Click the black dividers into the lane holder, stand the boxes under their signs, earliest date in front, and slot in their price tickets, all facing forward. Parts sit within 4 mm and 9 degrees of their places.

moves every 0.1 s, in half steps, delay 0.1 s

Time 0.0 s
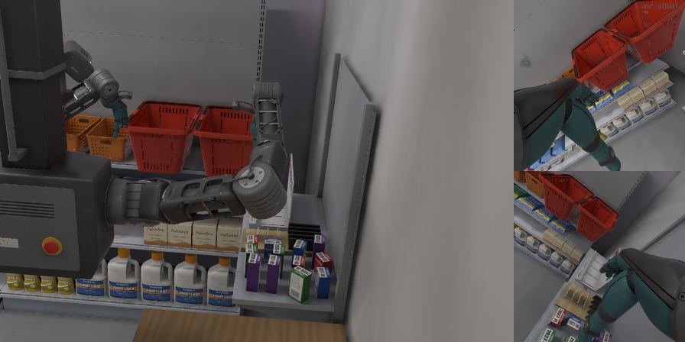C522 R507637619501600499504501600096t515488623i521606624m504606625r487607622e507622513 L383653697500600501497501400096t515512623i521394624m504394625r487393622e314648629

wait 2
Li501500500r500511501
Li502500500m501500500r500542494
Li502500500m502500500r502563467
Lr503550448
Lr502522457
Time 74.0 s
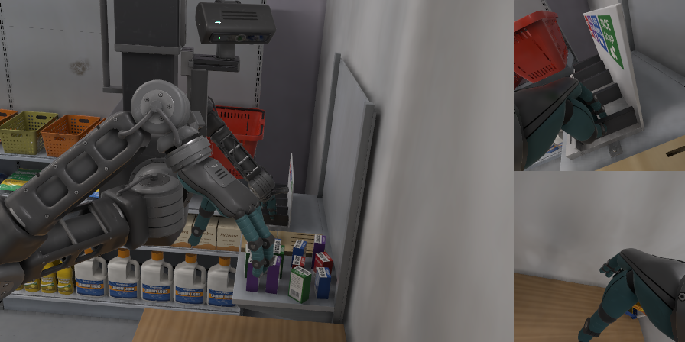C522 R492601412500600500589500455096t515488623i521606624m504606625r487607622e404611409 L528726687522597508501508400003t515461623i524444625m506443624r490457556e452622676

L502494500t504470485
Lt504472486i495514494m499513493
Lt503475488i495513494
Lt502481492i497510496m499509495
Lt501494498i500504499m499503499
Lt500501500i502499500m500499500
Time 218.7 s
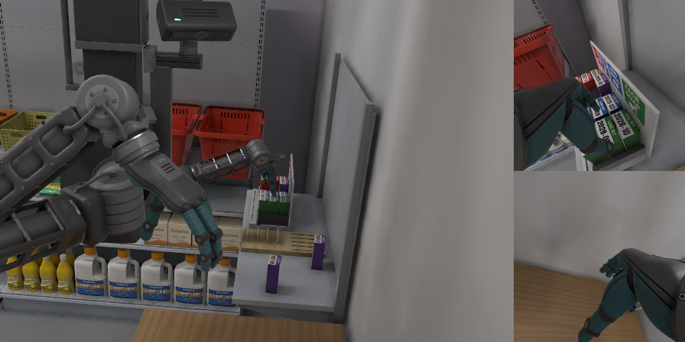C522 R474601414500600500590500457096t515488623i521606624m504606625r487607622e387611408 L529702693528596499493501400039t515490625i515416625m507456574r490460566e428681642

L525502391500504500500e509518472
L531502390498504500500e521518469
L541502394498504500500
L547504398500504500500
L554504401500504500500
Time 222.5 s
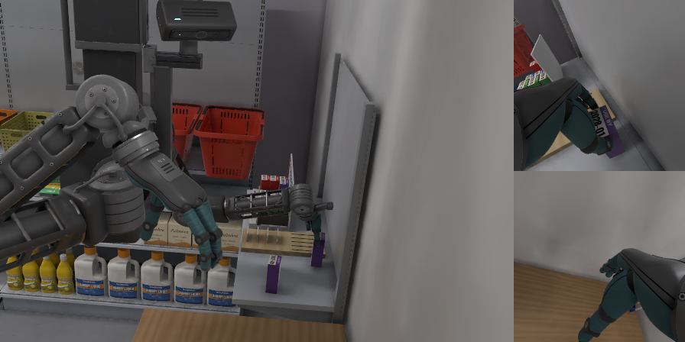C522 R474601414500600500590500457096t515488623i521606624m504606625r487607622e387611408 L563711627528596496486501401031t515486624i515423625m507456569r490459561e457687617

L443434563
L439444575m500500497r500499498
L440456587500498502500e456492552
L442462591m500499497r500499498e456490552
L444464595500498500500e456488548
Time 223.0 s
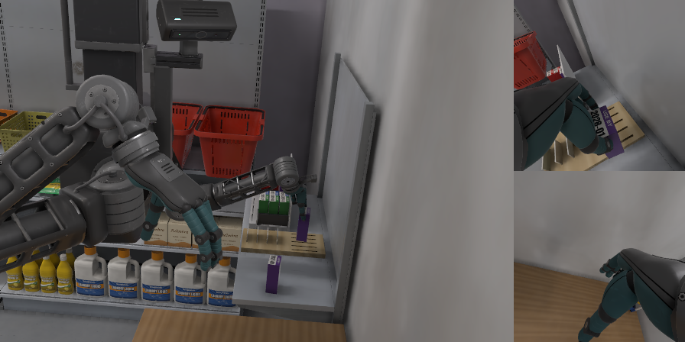C522 R474601414500600500590500457096t515488623i521606624m504606625r487607622e387611408 L550696643528596496486500401032t515486624i515423625m507456565r490458557e448687626

L444464593500496500500e456488540
L446464595e462486538
L450464596500496500500e466484536
L456464600500496500500e474484535
L463466602502496500500e481480533
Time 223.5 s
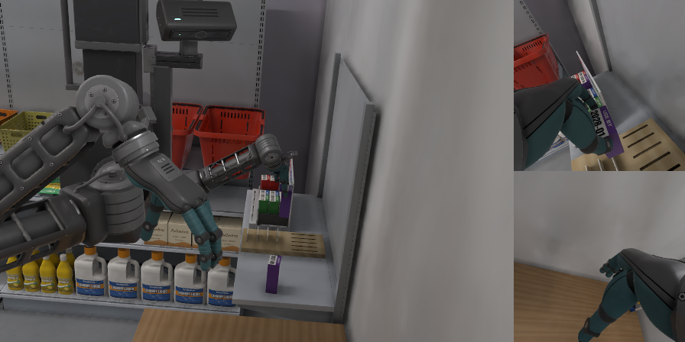C522 R474601414500600500590500457096t515488623i521606624m504606625r487607622e387611408 L535687667528596497489500401032t515486624i515423625m507455563r490457556e437683637

L471472605502496500500e487480533
L475476607500496500500e493476532
L481480611500496500500e500476534
L485482611502496500500e506474534
L487484611502496500500e510472534
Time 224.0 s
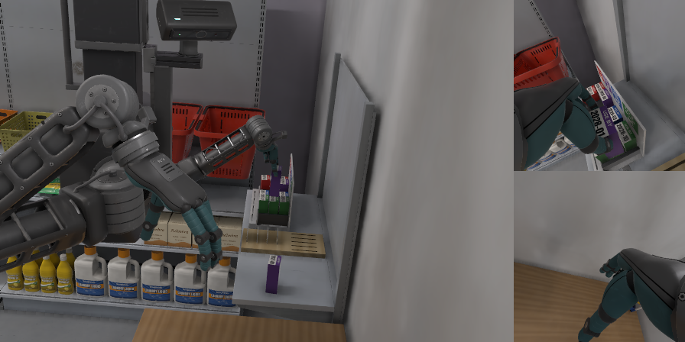C522 R474601414500600500590500457096t515488623i521606624m504606625r487607622e387611408 L528680694528596498492500400032t515486624i515423625m507455563r490457556e435678646

L487482611500496500500e514466535
L489484611e516464535
L493492604502496500500e516464533
L498512584
L503536562
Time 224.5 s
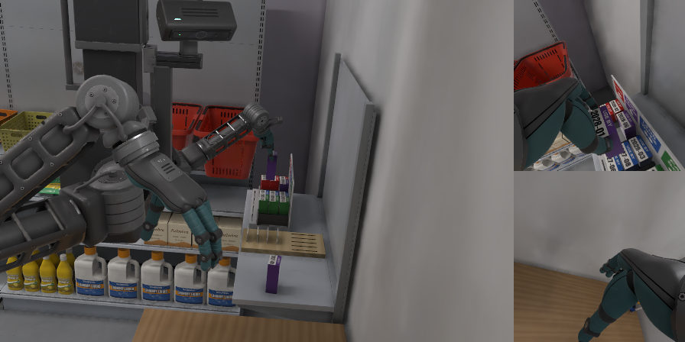C522 R474601414500600500590500457096t515488623i521606624m504606625r487607622e387611408 L524676725528596499495501400032t515486624i515423625m507455563r490457556e439668656

L510570540
L515590525
L515592511
L512576503t502488498r500499500
L506544500
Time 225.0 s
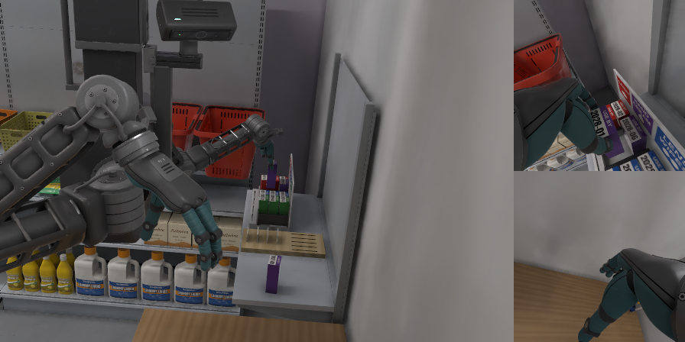C522 R474601414500600500590500457096t515488623i521606624m504606625r487607622e387611408 L527693733528596499495501400032t515486625i515423625m507455563r490457556e441669654

hold
hold
hold
hold
L508518502
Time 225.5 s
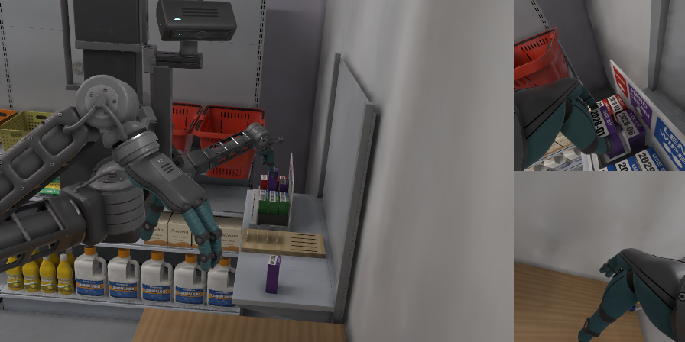C522 R474601414500600500590500457096t515488623i521606624m504606625r487607622e387611408 L527699733528596500495501400032t516486624i515423625m507455563r490457556e441670653

L514536505502500500500
L514550503
L508548504
L502542502
L502530502
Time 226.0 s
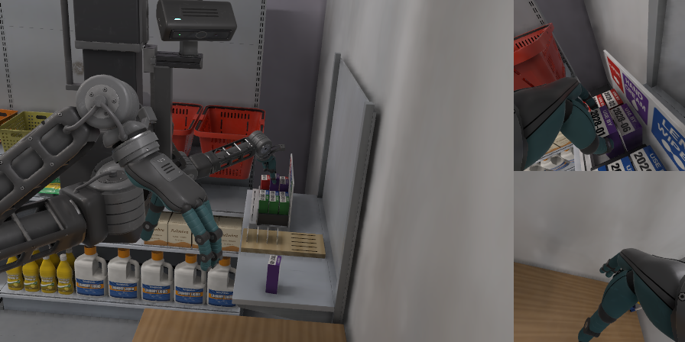C522 R474601414500600500590500457096t515488623i521606624m504606625r487607622e387611408 L530708734528596500495502400032t516486624i515423625m507455563r490457556e444672651

L502516502
hold
hold
hold
Lt500491499i501509499
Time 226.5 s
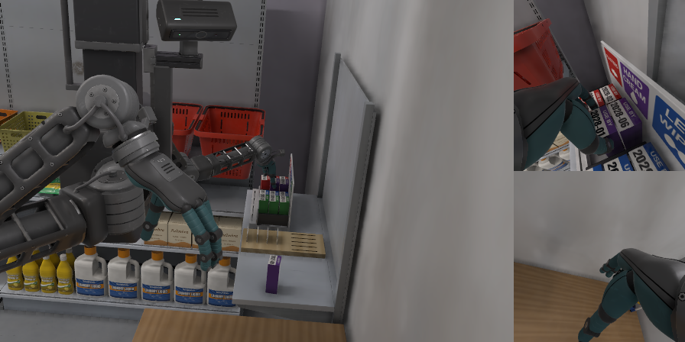C522 R474601414500600500590500457096t515488623i521606624m504606625r487607622e387611408 L530711734528596501495502400033t516487624i515423625m507455563r490457556e444672651

Lt500497500i500503500
Lt500501500i500499500
Lt500503500i500497500
Lt500504500i500495500
hold
Lt500501500i500497500m500501502r500501502
Lm500501506r500502506
L500496500i500499500r500503507
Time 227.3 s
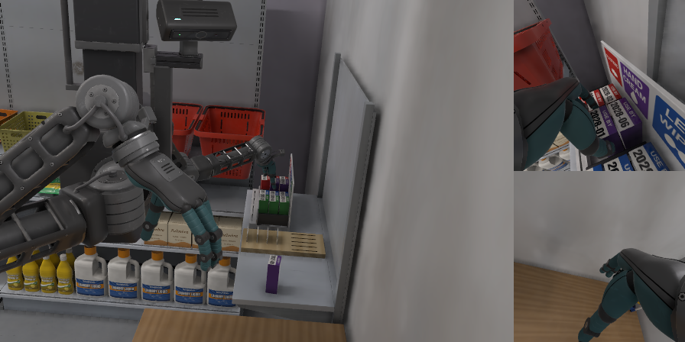C522 R474601414500600500590500457096t515488623i521606624m504606625r487607622e387611408 L530711734528596501495502400039t516491624i515417625m507456564r490457557e444672651

L500476500m500500506r500502506
L500456496m500500506r500501504
L499454478r500500503
L498468452e474514493
L494484418
